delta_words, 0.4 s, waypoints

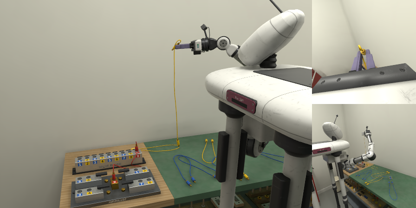R 110 113 1377, -96 8 26, 26 0 97, 13. Base. Camera 774, -1 29 96, 100 2 0

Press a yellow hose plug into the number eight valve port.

R right 0 close 13 B500500500
